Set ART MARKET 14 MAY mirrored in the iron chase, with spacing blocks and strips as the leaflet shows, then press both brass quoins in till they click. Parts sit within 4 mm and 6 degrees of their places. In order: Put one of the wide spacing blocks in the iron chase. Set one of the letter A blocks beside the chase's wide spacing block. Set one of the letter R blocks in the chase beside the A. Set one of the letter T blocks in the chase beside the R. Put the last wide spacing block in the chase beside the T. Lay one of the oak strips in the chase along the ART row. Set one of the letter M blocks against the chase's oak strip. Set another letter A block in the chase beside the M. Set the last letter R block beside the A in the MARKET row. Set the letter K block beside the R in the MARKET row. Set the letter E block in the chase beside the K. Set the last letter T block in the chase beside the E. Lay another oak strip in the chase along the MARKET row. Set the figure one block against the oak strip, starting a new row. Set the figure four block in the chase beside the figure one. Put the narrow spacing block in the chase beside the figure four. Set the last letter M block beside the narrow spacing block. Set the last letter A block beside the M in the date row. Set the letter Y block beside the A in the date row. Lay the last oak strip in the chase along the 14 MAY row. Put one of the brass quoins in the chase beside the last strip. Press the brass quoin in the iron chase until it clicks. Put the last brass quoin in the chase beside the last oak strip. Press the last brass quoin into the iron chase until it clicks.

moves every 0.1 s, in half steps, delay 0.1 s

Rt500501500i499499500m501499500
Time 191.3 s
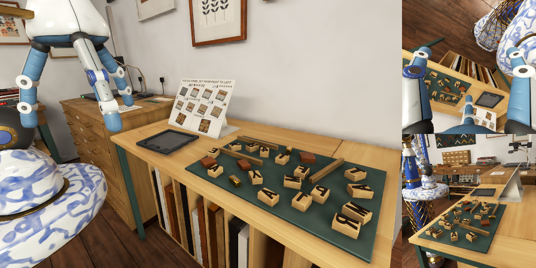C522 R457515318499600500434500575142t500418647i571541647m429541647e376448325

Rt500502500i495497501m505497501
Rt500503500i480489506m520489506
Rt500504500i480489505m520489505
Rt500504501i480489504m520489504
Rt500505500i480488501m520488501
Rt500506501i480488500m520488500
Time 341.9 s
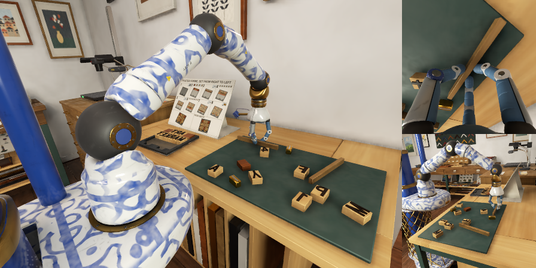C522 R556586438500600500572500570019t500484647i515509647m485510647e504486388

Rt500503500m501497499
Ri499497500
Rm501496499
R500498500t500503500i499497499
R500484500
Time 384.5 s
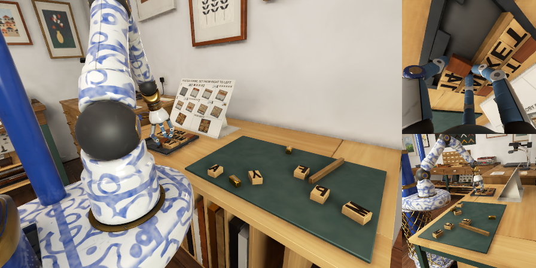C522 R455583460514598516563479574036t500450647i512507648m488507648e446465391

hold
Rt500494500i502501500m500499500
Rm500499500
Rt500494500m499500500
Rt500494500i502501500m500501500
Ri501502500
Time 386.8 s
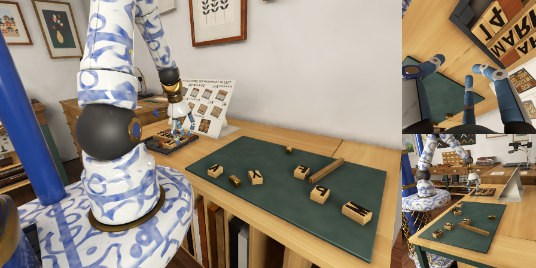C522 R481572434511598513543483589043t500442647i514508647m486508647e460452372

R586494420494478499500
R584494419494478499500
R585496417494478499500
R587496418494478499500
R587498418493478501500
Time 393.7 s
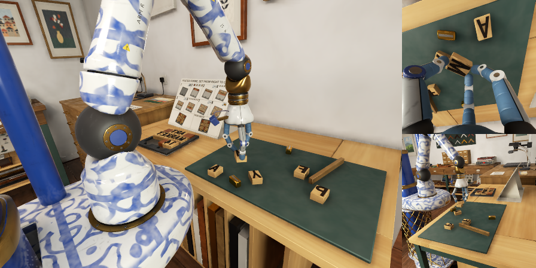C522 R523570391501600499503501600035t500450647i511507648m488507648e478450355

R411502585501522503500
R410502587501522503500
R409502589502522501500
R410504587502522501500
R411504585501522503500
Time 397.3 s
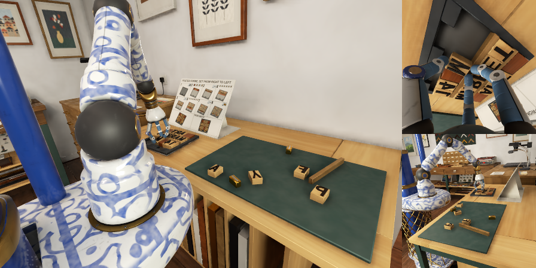C522 R449583465512599512562483577035t500449647i511506648m488506648e445469395

Rt500494500
Rt500495500
Rt500498500i501501500m499501500
Ri501501500m498501500
hold
hold
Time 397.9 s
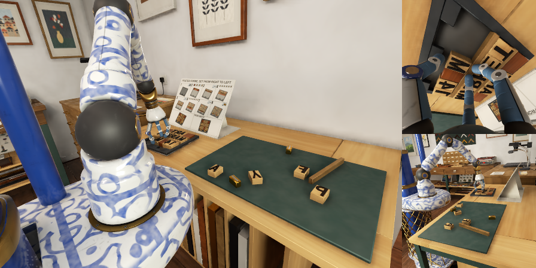C522 R449583466512599512562483577044t500441647i513508648m487508648e445469395

hold
R500490500i500500499m500500499
R501480498
R502476497
R507474492
R514472483
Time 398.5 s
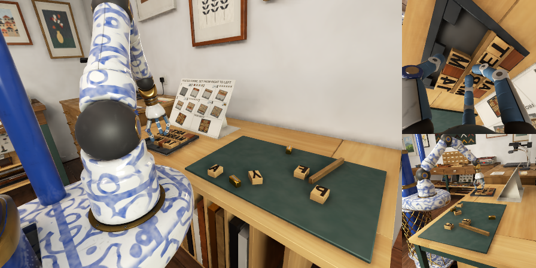C522 R450578465512599512562483577043t500441647i513508647m487507647e446467394

R526474471499502502500
R541478452496502503500
R558480434496502503500
R568484419495504504500
R575488411495504504500
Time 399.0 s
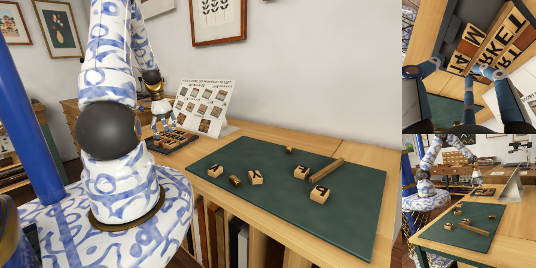C522 R460572452510599510563486576043t500441647i513508647m487508647e451459384

R579490409495504504500
R579492409494502503500
R580496407494502503500
R580498407495504504500
R580500407493504505500
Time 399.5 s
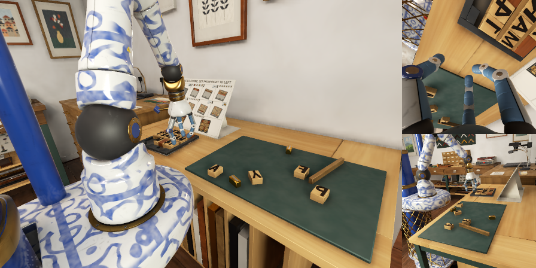C522 R481570426506600507566491575043t500441647i513508647m487508647e461451368

R580504407493504505500
R579508409494504503500
R576510410494504503500
R568512419
R559514432496502503500
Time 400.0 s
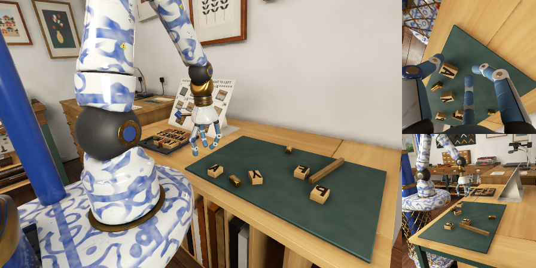C522 R502572401501600502569498573043t500441647i513508647m487508647e467448358

R540518454495502502500
R526518471
R512510486
R505504496
hold
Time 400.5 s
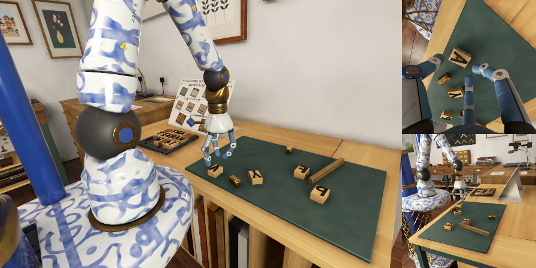C522 R510576391500600500569500572043t500441647i513508647m487508647e472449358

hold
hold
R499512502500502500500
R499526502e508510523
R497532501
R498530499
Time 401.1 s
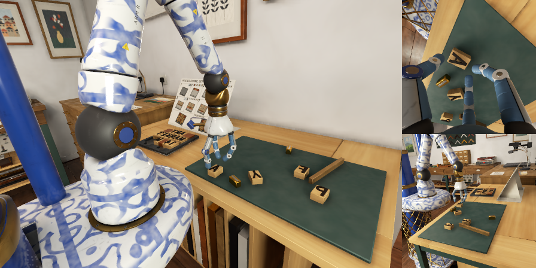C522 R510579391500600500570500572043t500441647i513508647m487508647e474450361

R500522500
R500512500
R500506500
hold
hold
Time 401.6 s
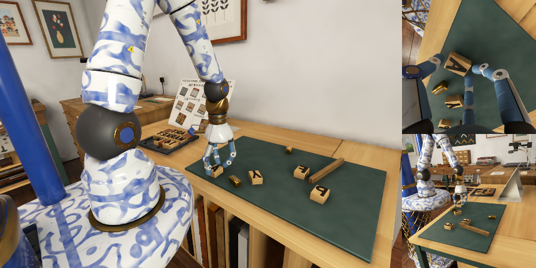C522 R510584391500600500570500572043t500441647i513508647m487508647e476452364

hold
Rt500507500i498499500m502499500
hold
Rt500507500
Rt500507500i498499500m502499500
Rt500507500
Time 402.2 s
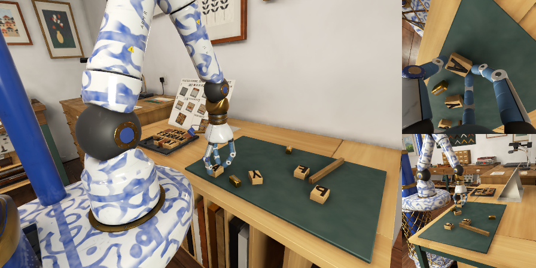C522 R510584392500600500570500572037t500448647i512507647m488507647e476452364

Rt500507499
Rt500508499i499498500m501498500
Ri500497500m500497500
Ri500496500m500496500
hold
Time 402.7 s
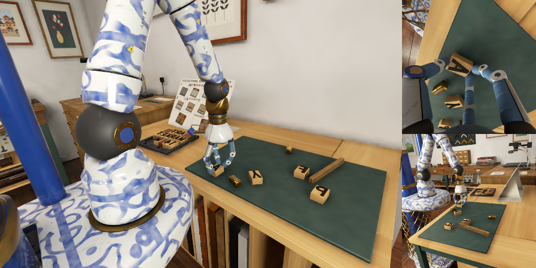C522 R510584392500600500570500572035t500451647i511508648m489508648e476452364

Ri499496499m501495499
hold
R500498500
R500484500
R498470499
R497460501
R493458508
R486464517
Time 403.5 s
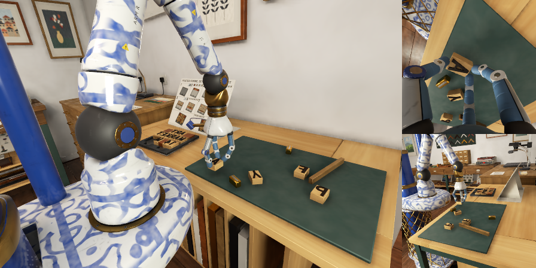C522 R509577392500600500570500571035t500451647i511508648m489508648e473450360

R477474528
R461480545
R446484564501498503500
R434488577502496501500
R425492584
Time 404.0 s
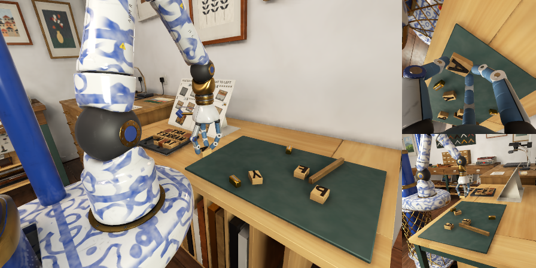C522 R499571404500600500569500572035t500451647i511508648m489508648e467448359

R423494588500498500500
R424496586501498503500
R425498589501496503500
R426498587
R424500586502498501500
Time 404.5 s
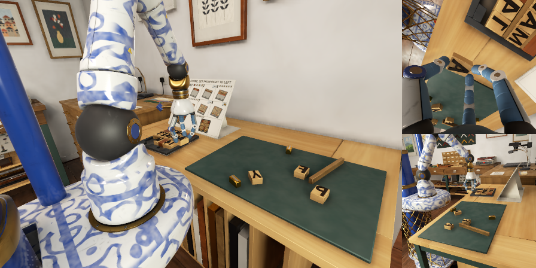C522 R478569429500600499567500574035t500451647i511508648m489508648e462452370

R424504586502498501500
R424506586502496501500
R426508587
R426510587503498502500
R427512585503496502500
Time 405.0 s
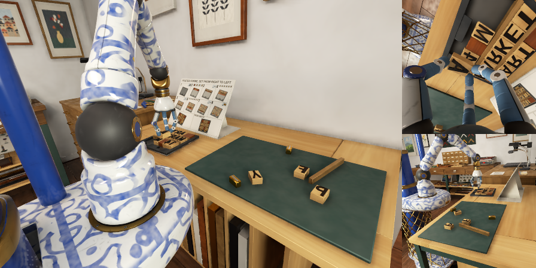C522 R457571453500600499566500575035t500451647i511508648m489508648e456460385

R436514574
R447518562502498501500
R463520546
R480518528
R490510513
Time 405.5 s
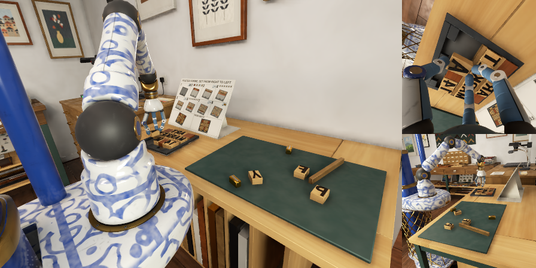C522 R443575470500600499564501576035t500451647i511508648m489508648e449473399

hold
hold
hold
hold
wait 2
R502512497510498490500
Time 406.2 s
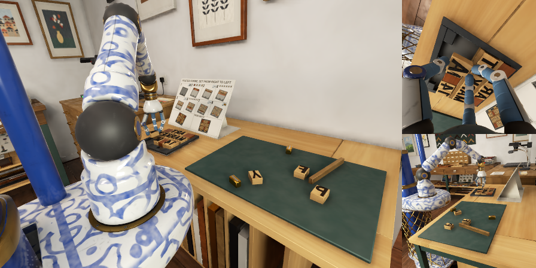C522 R442576471500600500564500577035t500451647i511508648m489508648e449474400

R499522493518498480500
R495522493519500483500
R494520494517500486500
R497514496
R501510498504500497500
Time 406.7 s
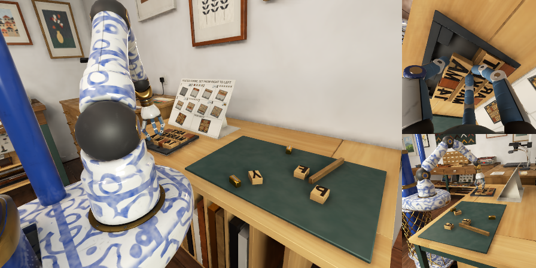C522 R442581470512598513563482576035t500451647i511508648m489508648e441471397

R504508500
R506502501
R506498501
hold
hold
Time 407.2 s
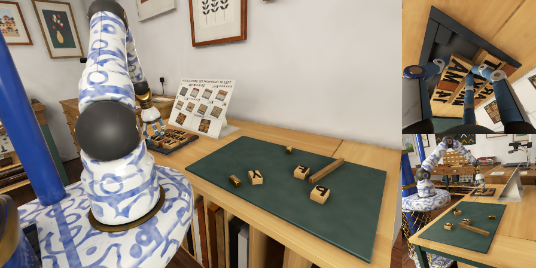C522 R443583470513598515562480576035t500451647i511507648m489507648e441472397

Rt500494500i502500500m500501500
Rm500501500
Rt500494500i502500500m500499500
Rt500494500i502501500m499500500
Rm498500500
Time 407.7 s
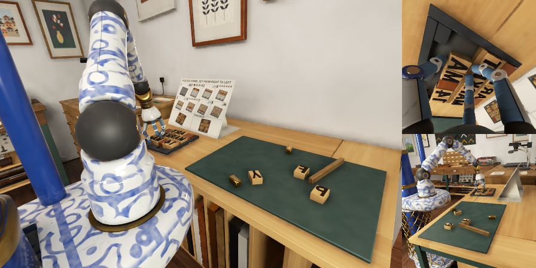C522 R443583470513598515563480576040t500444647i513507648m489507648e441472397

Rt500498500m498501500
Rm498501500
Rt500501500i500500499m498501500
Ri499500499
hold
R500500500m500500499
hold
R500498500
R500490500
R501482498
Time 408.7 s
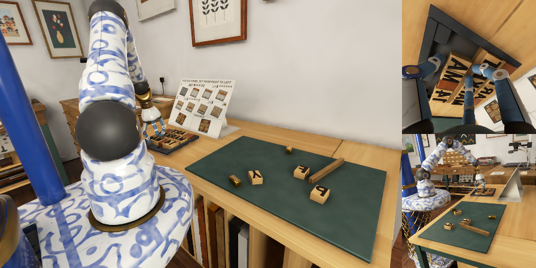C522 R443582470513598515562480576044t500442647i514508647m486508647e441472397

R503476495500502500500
R507474492500504500500
R515474485499510502500
R526476473500520504500
R545480452502532505500
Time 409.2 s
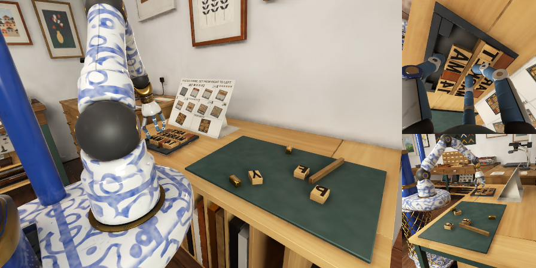C522 R446576468513598514567481572044t500442647i514508647m486508647e442468393

R560484433502544508500
R572486421503554511500
R580486414503558511500
R585488410501562510500
R585492410500562509500
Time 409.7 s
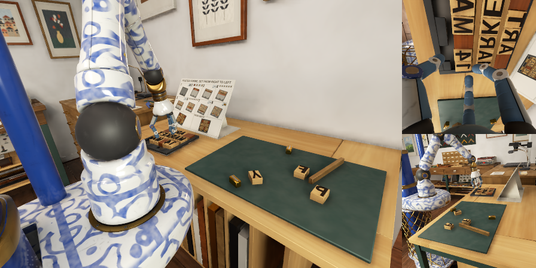C522 R464572447510599513594486532044t500442647i514508647m486508647e448457380

R584494412500560509500
R584494412500560509500
R585496410500562509500
R584498412498562508500
R584498412498562508500
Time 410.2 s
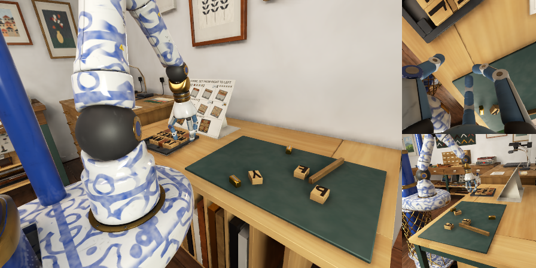C522 R487570422507599509596496474044t500442647i514508647m486508647e456450367

R585500410499562506500
R585502410499562506500
R584502412497560505500
R587502411497562505500
R585506410497562505500
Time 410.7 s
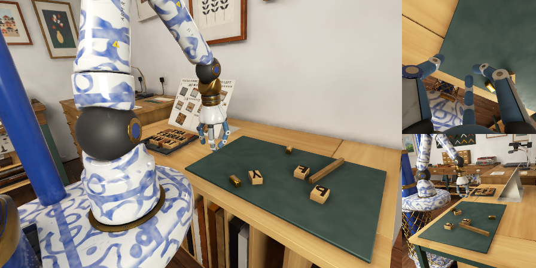C522 R509571397504600505565502424044t500442647i514508647m486508647e463448360

R585508410495560504500e532512520
R584510412494560503500
R575512423495554502500
R562514434496544503500
R544516454497532501500
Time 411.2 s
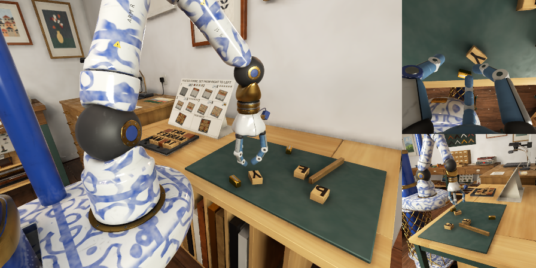C522 R531573373500600501514501401044t500442647i514508647m486508647e473451363

R527516472498518499500
R512508486498508499500
hold
hold
hold
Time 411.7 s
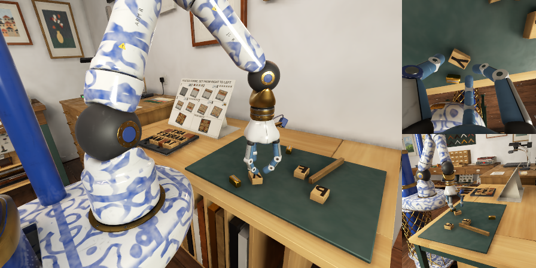C522 R536576368500600500502500400044t500442647i514508647m486508647e479454366

hold
R496514500
R493528501500502500500
R496532500
R498530499
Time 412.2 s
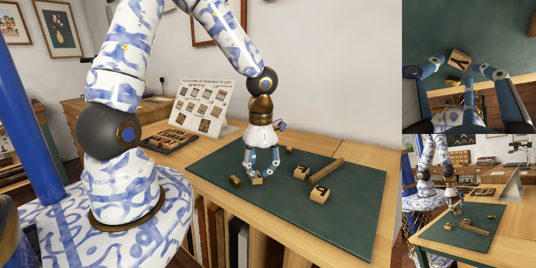C522 R535580368500600500501500400044t500442647i514508647m486508647e481455368

R501522498
R500514500
R500506500
hold
hold
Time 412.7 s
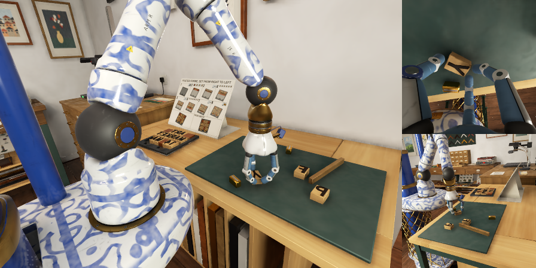C522 R535584368500600500501500400044t500442647i514508647m486508647e484458370

Rt500507500i498499500m502499500
hold
Rt500507500
Rt500507500i498499500m502499500
Rt500507499
Rt500507499
Rt500508499i499497500m501498500
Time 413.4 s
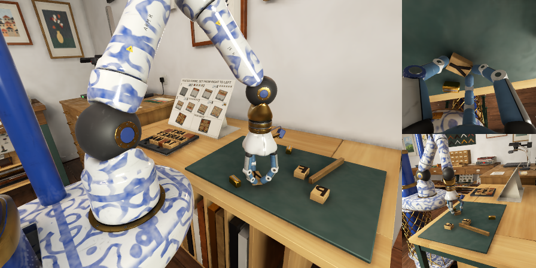C522 R535584368500600500501500400036t500450647i512508647m488508647e484458370

Ri500496500m500496500
hold
Ri499495499
Ri498495498m501495499
hold
R500498500
R500484500
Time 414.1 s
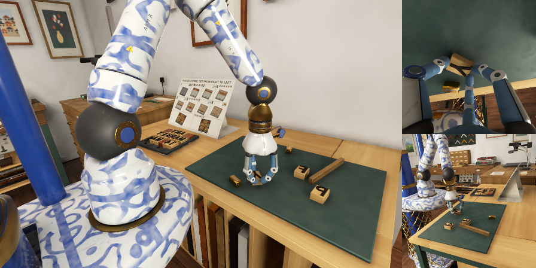C522 R535584368500600500501500400035t500451647i511508648m488508648e484458370

R497470501
R496460503500498500500
R494458506500496500500
R486466517500490500500
R475476528498482499500
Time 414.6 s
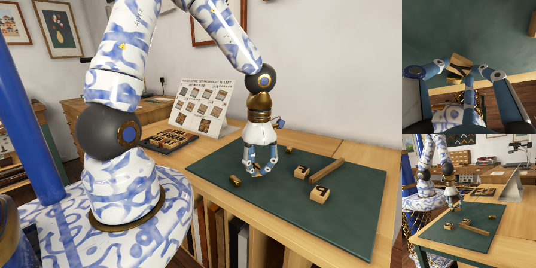C522 R534576369500600500502500400035t500451647i511508648m488508648e478454366

R458482547500470500500
R442486564499458502500
R428490575499452502500
R424492583500446500500
R420492586500444500500
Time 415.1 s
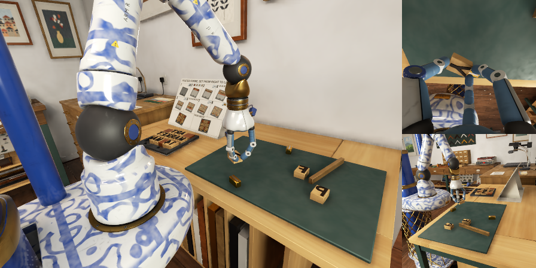C522 R521571383501600500534499406035t500451647i511508648m488508648e468450362

R420494586501444503500
R420496586501444503500
R419498588502444501500
R419498588502444501500
R419500588501444503500
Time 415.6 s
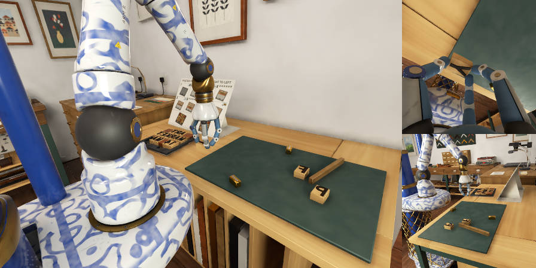C522 R499570407501600499578499437035t500451647i511508648m488508648e460449364

R420502586501444503500
R420502586501444503500
R419502588502444501500
R419504588502444501500
R420504586502444501500
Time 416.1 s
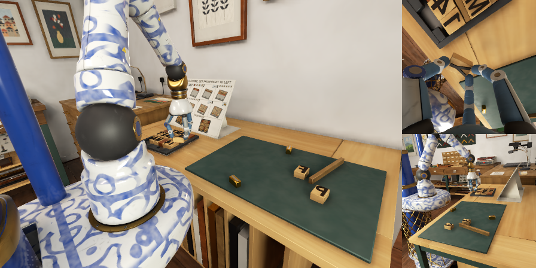C522 R477570431501600499599499487035t500451647i511508648m488508648e455454375

R422506587501444503500
R422506587501444503500
R422508587502444501500
R420512586502444501500e474546554
R420514586503444502500e474552554
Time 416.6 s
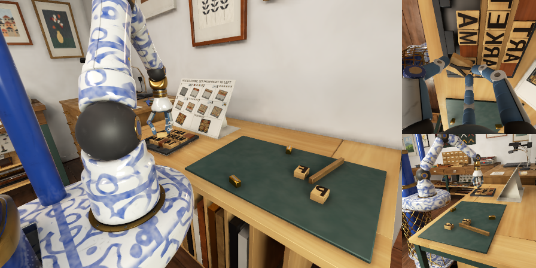C522 R455572455501600499591499540035t500451647i511508648m488508648e449463389

R430514576503452502500
R444516563502460501500
R461518545502470501500
R477516528502482501500
R489508512502492501500
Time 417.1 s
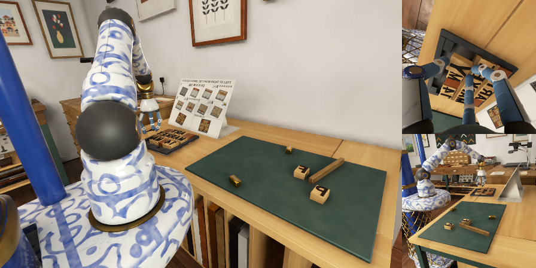C522 R437576474501600499567500574035t500451647i511508648m488508648e444477402

hold
hold
hold
hold
hold
hold
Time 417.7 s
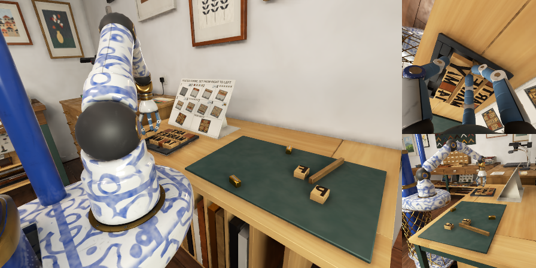C522 R436577476501600500564500577035t500451647i511508648m488508648e443478403

R503510502503500499500
R505518503504498497500
R503518502502498497500
R500514500
R501508498
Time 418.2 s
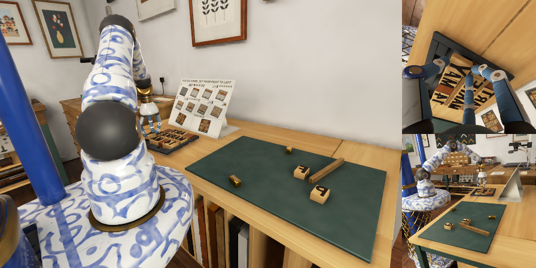C522 R437580476502600501563497577035t500451647i511508648m488508648e443479404

R504504497503500499500
R502504497508500493500
R496504495513500489500
R494504494517500486500
R496502495517500486500
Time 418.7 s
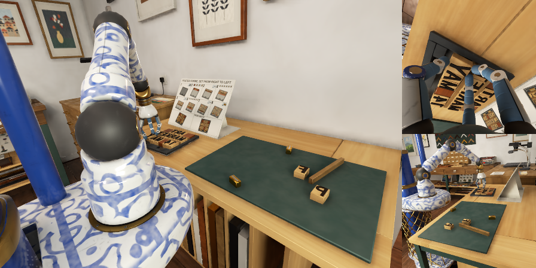C522 R437582476508599509563488577035t500451647i511508648m488508648e440478402

R499502497
R503504502
hold
R501500503501500498500
hold
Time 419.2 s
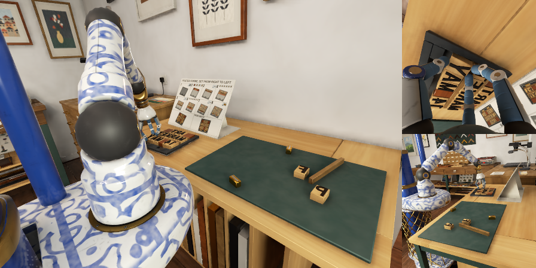C522 R437583475513598514562481576035t500450647i511507648m488507648e436476399

hold
Rt500494500i500501500m498501500
Ri500501500m499502500
Rt500494500
Rt500494500i500499500m499502500
hold
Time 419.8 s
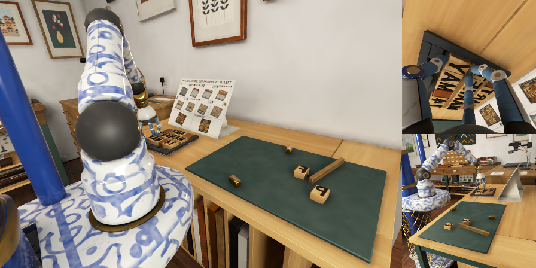C522 R437583476513598515562480576039t500446647i511507648m487507648e436476400

Rm499502500
hold
Rt500494500m499503500
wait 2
R499492497t500504500i507504499m495503500
R499482497t500510500
R504474497t500511500
R509472496500498500500t500511500
R519476490497496501500t500512500
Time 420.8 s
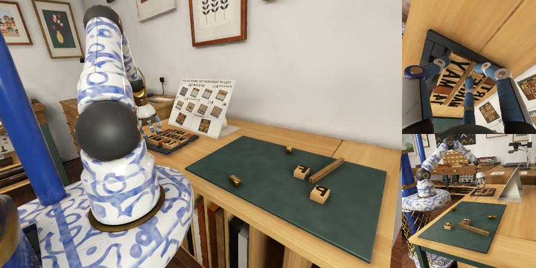C522 R437580475513598515562480576042t500454647i517510646m482511647e436474398

R531478481497494501500t500512500
R554484469498488499500t500513500
R574486459497484498500t500513500
R591488448494482499500t500502499i498499499m502499499
R598490443494480499500t500503498i494496497m506496497
